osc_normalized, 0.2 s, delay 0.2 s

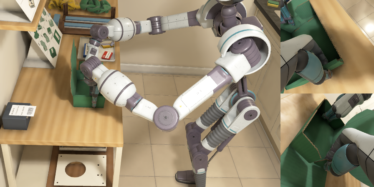R 797 -121 50, 34 0 -94, 9 99 3, 0, tips 17 50 152, 26 65 155, 9 56 79. L 739 123 30, -1 37 -93, -3 93 37, 0, tips 21 -46 152, 25 -70 150, 9 -56 79. Base. Camera 722 1582 1246, -12 -78 -61, -99 7 11

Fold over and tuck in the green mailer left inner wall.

[0.000, 0.000, 0.000, 0.000, 0.000, 0.000, 1.00, 0.000, 0.000, 0.000, 0.000, 0.000, 0.000, 0.000, 0.000, 0.000, 0.001, -0.004, -0.008, 0.056, 0.002, -0.003, 1.00, 0.000, 0.000, 0.000, 0.000, 0.000, 0.000, 0.000, 0.000, 0.000, 0.000, 0.000, 0.000]
